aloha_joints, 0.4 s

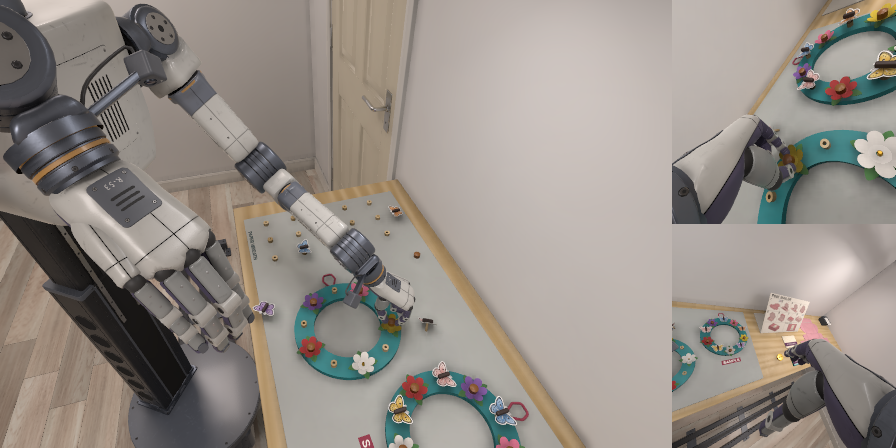R joints 95 58 -67 132 -107 105 -101, 451 -221 506, 0 0 -100, 98 -21 0, 96, tips 15 -12 123, 21 106 124, 4 106 125, -13 107 122, -28 104 102. L joints 29 11 -40 68 1 -57 45, 626 114 44, -1 0 -100, -100 -9 1, 5, tips 15 -32 124, 16 -59 126, 7 -45 63, -10 -42 56, -22 -42 51. Torso joints 890. Base. Camera 649 -390 800, -22 70 -68, 95 30 0
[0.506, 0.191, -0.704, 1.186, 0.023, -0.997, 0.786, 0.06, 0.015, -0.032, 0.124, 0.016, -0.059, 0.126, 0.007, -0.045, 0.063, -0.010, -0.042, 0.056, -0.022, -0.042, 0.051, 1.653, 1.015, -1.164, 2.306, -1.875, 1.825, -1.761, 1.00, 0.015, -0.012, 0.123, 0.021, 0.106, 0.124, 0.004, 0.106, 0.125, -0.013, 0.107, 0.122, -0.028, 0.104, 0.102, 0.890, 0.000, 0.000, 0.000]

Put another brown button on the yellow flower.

[0.505, 0.188, -0.704, 1.174, 0.019, -0.987, 0.788, 0.00, 0.016, -0.041, 0.122, 0.017, -0.051, 0.123, 0.007, -0.045, 0.063, -0.011, -0.042, 0.056, -0.021, -0.041, 0.052, 1.653, 1.014, -1.164, 2.306, -1.875, 1.825, -1.762, 1.00, 0.015, -0.012, 0.123, 0.021, 0.106, 0.124, 0.004, 0.106, 0.125, -0.013, 0.107, 0.122, -0.028, 0.104, 0.102, 0.890, 0.000, 0.000, 0.000]
